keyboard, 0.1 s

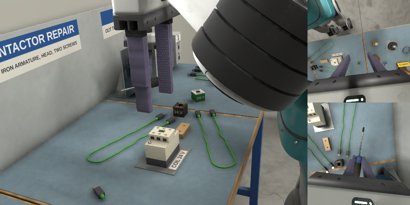R -62 367 1009, -6 99 -11, -73 3 68, 26. L -11 200 493, 0 100 0, -44 0 -90, 70. Base. Camera 478, -3 40 92, 100 7 0

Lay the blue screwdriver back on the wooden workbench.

R> a2 f9 w7 i3 q7 l1 x26 L> x1
